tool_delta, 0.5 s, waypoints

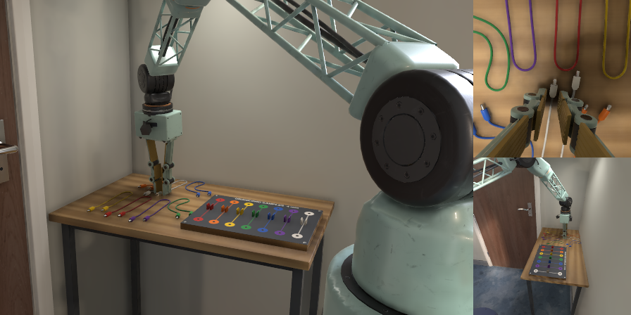R -217 458 1357, 4 100 7, -88 0 48, 20. Base. Camera 1284, 1 25 97, 100 -3 0

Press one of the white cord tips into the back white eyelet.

R500500500500500500489 B500500500
